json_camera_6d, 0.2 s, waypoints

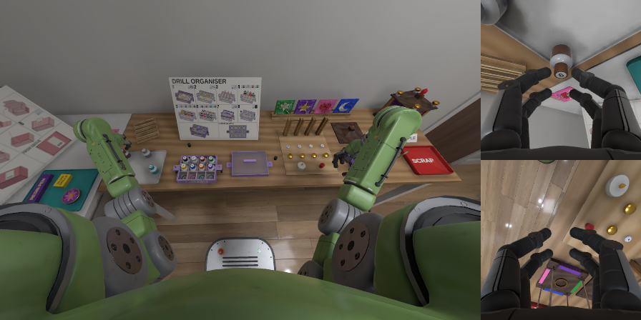R 418 31 646, 0 53 85, -50 -74 46, 26, tips 18 -21 146, 18 21 147, -18 21 147, -18 -21 147. L -579 -57 766, -36 16 92, -69 61 -38, 28, tips 18 22 146, 18 -22 147, -18 -22 147, -18 22 146. Base. Camera 685, 0 -52 -85
{"right": {"position": [0.418, 0.031, 0.646], "rotation": [-0.868, 0.422, -0.261, -0.496, -0.739, 0.456], "gripper": 0.026, "thumb": [0.018, -0.021, 0.146], "index": [0.018, 0.021, 0.147], "middle": [-0.018, 0.021, 0.147], "ring": [-0.018, -0.021, 0.147]}, "left": {"position": [-0.579, -0.057, 0.766], "rotation": [0.623, 0.774, 0.108, -0.694, 0.612, -0.379], "gripper": 0.028, "thumb": [0.018, 0.022, 0.146], "index": [0.018, -0.022, 0.147], "middle": [-0.018, -0.022, 0.147], "ring": [-0.018, 0.022, 0.146]}, "base": [0.000, 0.000, 0.000]}

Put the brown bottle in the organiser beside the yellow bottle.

{"right": {"position": [0.418, 0.031, 0.646], "rotation": [-0.868, 0.422, -0.261, -0.496, -0.739, 0.456], "gripper": 0.026, "thumb": [0.018, -0.021, 0.147], "index": [0.018, 0.022, 0.147], "middle": [-0.018, 0.022, 0.147], "ring": [-0.018, -0.021, 0.147]}, "left": {"position": [-0.579, -0.056, 0.767], "rotation": [0.624, 0.774, 0.108, -0.694, 0.612, -0.379], "gripper": 0.018, "thumb": [0.018, 0.017, 0.146], "index": [0.018, -0.017, 0.147], "middle": [-0.018, -0.017, 0.147], "ring": [-0.018, 0.018, 0.146]}, "base": [0.000, 0.000, 0.000]}
